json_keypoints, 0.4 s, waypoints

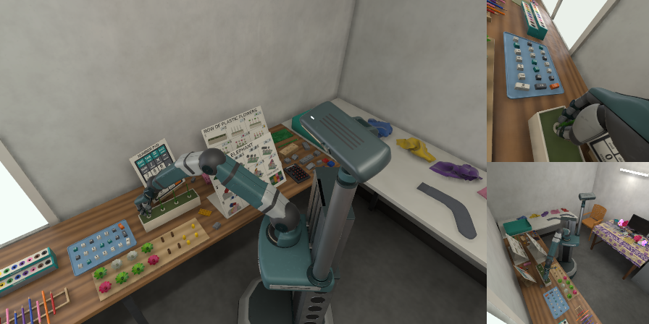R 698 -172 87, -9 2 -100, 96 -28 -9, 4, tips 15 37 124, 24 55 125, 6 55 125. Base. Camera 151 690 1192, 6 -75 -66, -100 -6 -3
{"arm": {"points": [708.0, -174.5, 206.8, 686.2, -168.2, 88.4, 709.0, -174.9, 86.2], "thumb": [15.2, 36.6, 124.5], "index": [24.4, 55.5, 125.3], "middle": [6.5, 55.3, 125.3]}, "base": [0.0, 0.0, 0.000]}

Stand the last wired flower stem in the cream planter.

{"arm": {"points": [707.9, -174.4, 203.4, 688.0, -168.7, 84.8, 707.1, -174.2, 83.0], "thumb": [15.9, 45.3, 121.2], "index": [23.1, 50.5, 123.5], "middle": [6.2, 50.9, 123.4]}, "base": [-0.1, 0.0, 0.000]}
